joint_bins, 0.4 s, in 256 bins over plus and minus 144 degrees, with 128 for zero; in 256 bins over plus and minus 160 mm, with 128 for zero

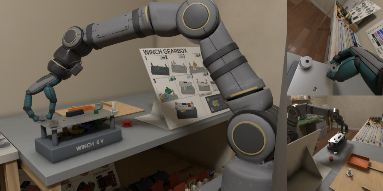R joints -5 25 25 81 15 48 -46, 504 271 100, -1 -2 -100, 45 89 -2, 20, tips 12 23 104, 20 55 105, 6 55 106. Torso joints 387. Base. Camera -160 508 290, 73 -65 -20, -67 -75 -1

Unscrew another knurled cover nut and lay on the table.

104 126 109 130 97 130 192 83 128 126 128 128 129 128 128 132 128 128 128 128 128
